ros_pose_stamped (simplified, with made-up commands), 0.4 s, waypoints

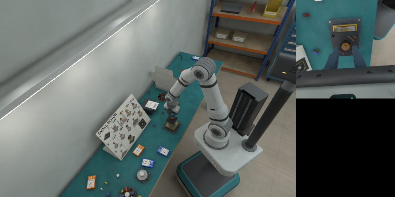R 188 -328 144, 0 1 -100, -48 88 0, 31. Base. Camera 652 353 1273, -26 -62 -74, -86 50 -11
pose: {position: {x: 0.1884, y: -0.3283, z: 0.1442}, orientation: {x: -0.245, y: 0.969, z: 0.002, w: 0.003}}
gripper: {position: 0.0307}
base: {forward: 0.0000, left: 0.0000, turn_left: 0.000}

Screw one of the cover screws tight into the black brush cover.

pose: {position: {x: 0.1710, y: -0.3501, z: 0.1610}, orientation: {x: -0.413, y: 0.911, z: 0.002, w: 0.003}}
gripper: {position: 0.0177}
